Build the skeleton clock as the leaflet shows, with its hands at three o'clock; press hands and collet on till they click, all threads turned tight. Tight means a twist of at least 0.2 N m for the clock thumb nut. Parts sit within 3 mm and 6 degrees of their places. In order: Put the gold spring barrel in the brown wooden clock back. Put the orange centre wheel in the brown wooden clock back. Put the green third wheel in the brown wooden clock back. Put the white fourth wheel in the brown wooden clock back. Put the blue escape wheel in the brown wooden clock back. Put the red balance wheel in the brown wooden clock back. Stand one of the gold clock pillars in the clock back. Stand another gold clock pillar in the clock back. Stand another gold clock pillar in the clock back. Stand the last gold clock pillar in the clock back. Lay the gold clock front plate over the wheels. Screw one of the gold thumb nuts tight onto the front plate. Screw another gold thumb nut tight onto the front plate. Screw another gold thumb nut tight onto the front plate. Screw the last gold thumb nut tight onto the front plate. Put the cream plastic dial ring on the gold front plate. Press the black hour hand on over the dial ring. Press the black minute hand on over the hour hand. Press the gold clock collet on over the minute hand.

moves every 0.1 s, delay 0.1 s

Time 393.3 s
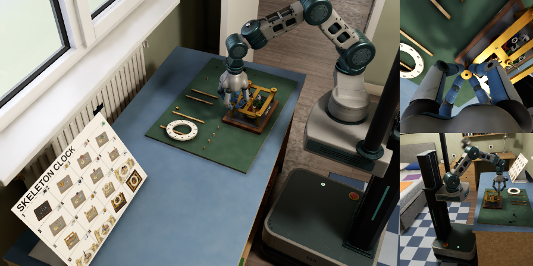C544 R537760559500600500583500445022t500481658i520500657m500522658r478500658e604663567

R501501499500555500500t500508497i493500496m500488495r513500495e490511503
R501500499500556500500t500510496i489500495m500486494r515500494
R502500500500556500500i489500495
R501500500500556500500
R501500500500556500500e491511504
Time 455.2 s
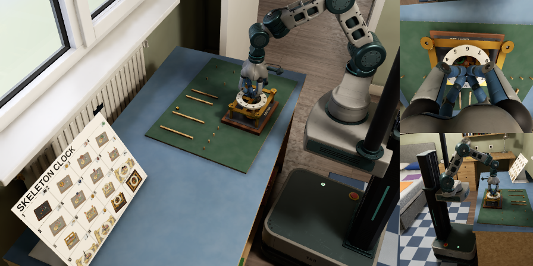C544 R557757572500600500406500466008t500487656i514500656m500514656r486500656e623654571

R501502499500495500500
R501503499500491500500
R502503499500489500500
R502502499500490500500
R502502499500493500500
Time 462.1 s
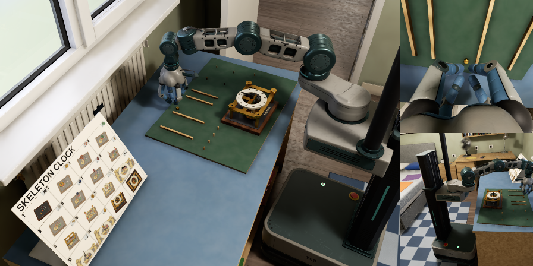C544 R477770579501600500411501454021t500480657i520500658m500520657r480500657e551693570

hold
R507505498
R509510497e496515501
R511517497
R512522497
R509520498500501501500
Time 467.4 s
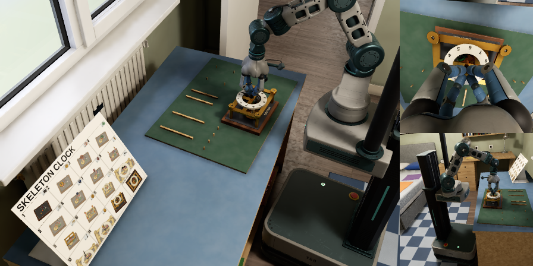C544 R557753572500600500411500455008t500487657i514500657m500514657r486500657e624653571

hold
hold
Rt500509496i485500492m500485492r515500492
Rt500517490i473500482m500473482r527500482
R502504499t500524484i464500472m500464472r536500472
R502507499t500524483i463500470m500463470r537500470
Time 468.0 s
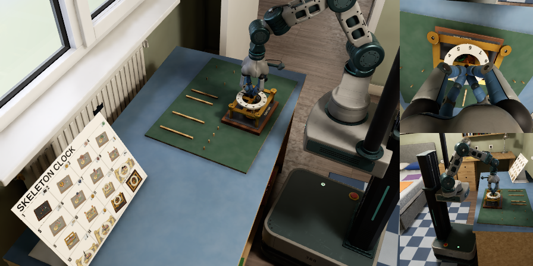C544 R557753572500600500411500454006t500488657i512500657m500513657r488500657e624653571

R502512499i468500474m500468474r533500474
R502515499t500521485i467500473m500468473r533500473
Rt500498503i502500503m500502503r498500503
Ri501500503r499500503
hold
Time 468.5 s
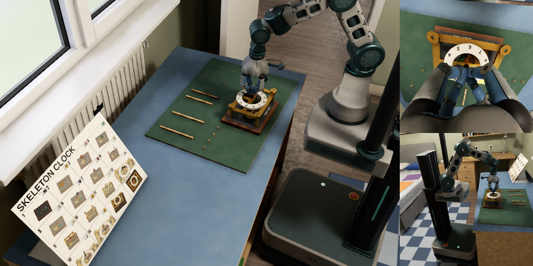C544 R557753571499600500411499455000t500491655i509500655m500509655r491500655e624653571

Rt500502499i495500497m500495497r505500497
R503514500t500502499i496500498m500496498r504500498
R503507500t500501499i499500499m500499499r501500499
R503499500t500499501i502500501m500501501r499500501
R502498499t500497500i504500500m500503500r497500500
R502499499t500494500i507500500m500507500r493500500
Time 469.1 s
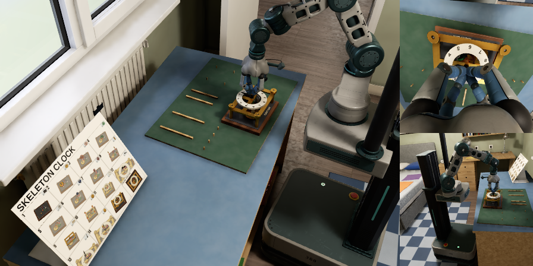C544 R557752571500600500411500454005t500488657i511500657m500512657r488500657e625653571

R501502499t500494500i507500500m500507500r493500500
R501505500t500495501
R502507500t500497501i503500501
R502506499
R502504499m500501500
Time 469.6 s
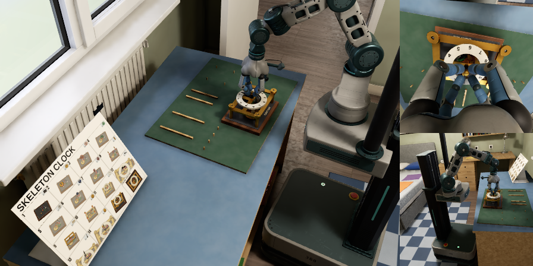C544 R557753572500600500411500454019t500481657i519500657m500519657r481500657e624653571

hold
hold
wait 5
R502501499t500505500i495500500m500496500r504500500
hold
Rt500505500i495500500m500495500r504500500
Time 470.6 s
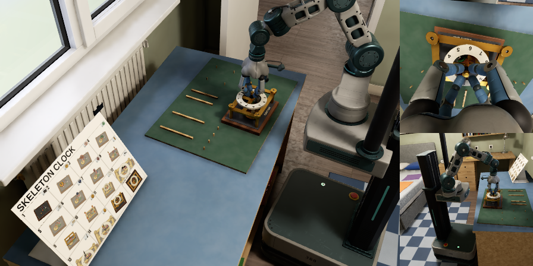C544 R557754571500600500411500454019t500481658i519500658m500520657r481500657e624653571

Rt500505500i495500500m500495500r505500500
Rt500505500i495500500m500501500r499500500
Rt500501500i497500500m500501500r499500500
Rt500504497i494500496m500493496r507500496
Rt500507496i490500494m500487494r513500494
Rt500506496i491500494r511500495
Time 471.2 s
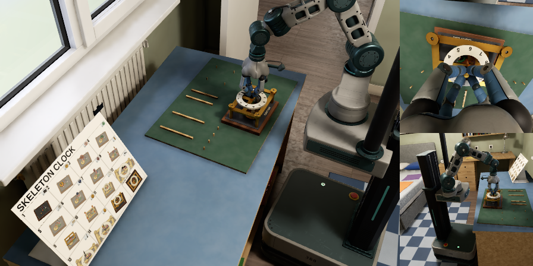C544 R557754571500600500411500454010t500487658i513500658m500516657r484500657e624653571

R501499499t500507496i490500494r510500495
R501498499
Ri490500495
Ri489500494m500487493r512500494
Rt500509496i487500493m500486493r513500494
Rt500510495i486500492m500484492r514500493
Rt500505497i493500496m500492496r507500496
R501500499t500500499i501500500m500501500r499500500
R501497499t500498500i502500500m500503500r497500500
R502490499t500496500i504500500m500504500r496500500
R503480499t500489500i511500500m500510500r490500500
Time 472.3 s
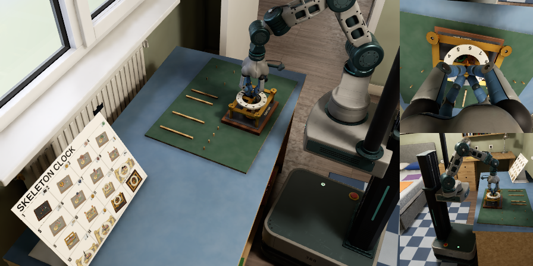C544 R557753571500600500411500454012t500486657i514500657m500517657r483500657e624653571

R504471499t500477500i522500500m500521500r479500500e501500503
R507464496t500473500i527500500m500525500r475500500
R512462493i521500500
R517462490t500490500
R522464488
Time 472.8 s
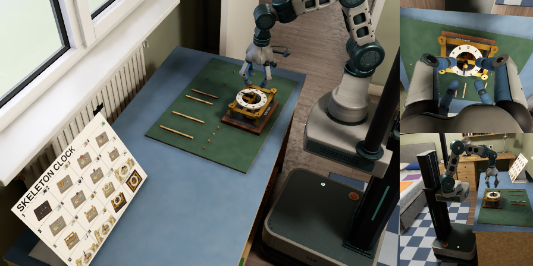C544 R560736570500600500411500455066t500457657i541500657m500542657r458500657e632649571

R522471488
R517480490
R510490494
R504496497
R502500499
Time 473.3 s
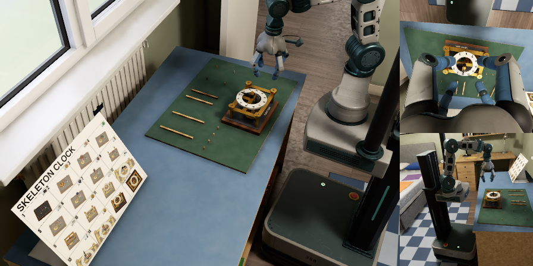C544 R568724565500600500411500455069t500456657i544500657m500544657r456500657e643645570

hold
hold
hold
hold
hold
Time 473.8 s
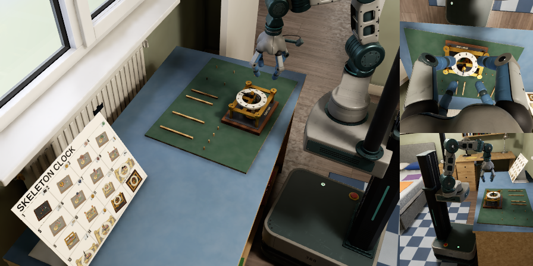C544 R568724566500600500411500454070t500456657i544500657m500544657r456500657e643645570

hold
hold
hold
hold
hold
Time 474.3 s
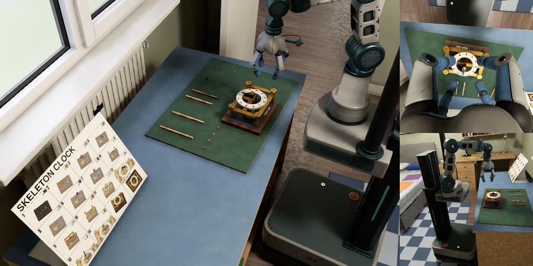C544 R568724566500600500411500454070t500456657i544500657m500544657r456500657e643645570

done
